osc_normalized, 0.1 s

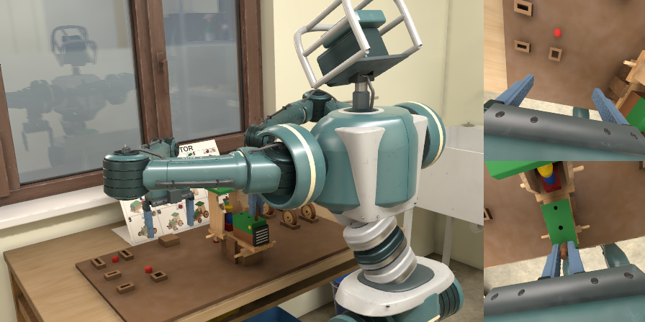R 291 114 180, 14 -1 -99, 0 -100 1, 14. L 377 330 164, 0 0 -100, 0 -100 0, 106. Base. Camera -710 852 640, 79 -55 -25, -58 -81 -4

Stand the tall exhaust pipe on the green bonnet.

[0.000, 0.000, 0.000, 0.000, 0.000, 0.000, 0.54, 0.000, 0.000, 0.000, 0.000, 0.000, 0.000, -0.92, 0.000, 0.000, 0.000]
